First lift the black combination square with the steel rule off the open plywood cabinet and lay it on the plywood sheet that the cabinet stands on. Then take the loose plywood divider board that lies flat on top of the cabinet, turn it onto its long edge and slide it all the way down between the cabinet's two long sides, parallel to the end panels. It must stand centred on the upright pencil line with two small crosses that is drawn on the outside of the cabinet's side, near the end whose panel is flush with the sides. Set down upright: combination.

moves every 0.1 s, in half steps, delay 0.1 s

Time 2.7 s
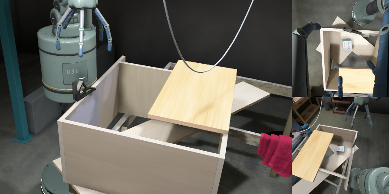C529 R453604524500600501593499536165t500411692i638455666m552572692r448572692l362455666e438529571

R477540512506534499500t500505500m494491500r506491500
R477540510504534498500t500506500m494491500r506491500
R477540514504534498500t500507500m494491500r506491500
R477538514504536498500t500508500m494491500r506491500
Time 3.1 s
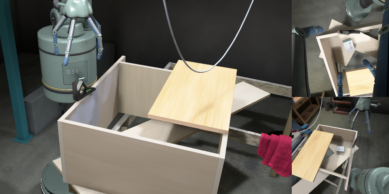C529 R448614527502600505600497509139t500420692i638455666m543560692r457560692l362455666e430530572

R477540512506536500500t500508500m493491500r507491500
R477540512506534500500t500508500m493491500r507491500
R477542512506534500500t500508500m493491500r507491500
R475540512506534500500t500509500m493491500r507491500
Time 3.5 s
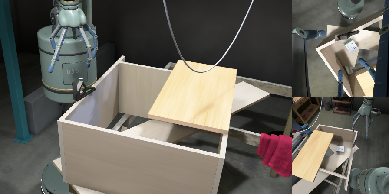C529 R443622529504600508598497482113t500431692i638455666m535548692r465548692l362455666e424532571

R477540514506534500500t500509500m493490500r507490500
R479536512506532500500t500510500m493490500r507490500
R481530508504528500500t500509500m493490500r507490500
R487522507504520500500t500510500m493490500r507490500
